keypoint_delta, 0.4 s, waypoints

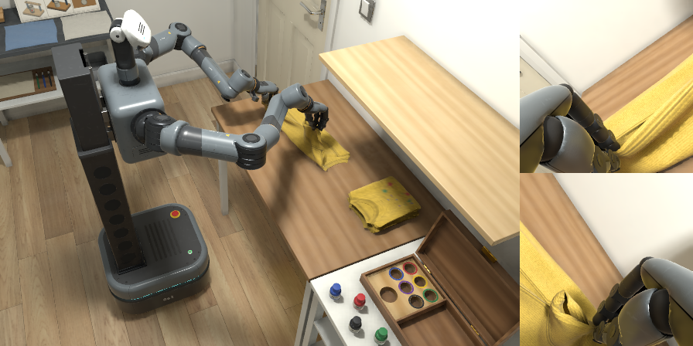R 249 1174 1383, 15 98 -10, 76 -5 65, 0, tips 16 39 124, 24 52 125, 6 51 126, -13 48 121. L 87 1229 1582, 20 97 13, -81 23 -54, 0, tips 16 -37 124, 24 -51 125, 6 -50 125, -13 -48 121. Base. Camera 1300, 2 72 69, 100 -3 0

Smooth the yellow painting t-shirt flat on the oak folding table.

R462490485502498487511497490t506539479i498479489m500485492r500500500 L479498488504500502504500502t507460478i498525487m500512492r500500500 B500500500
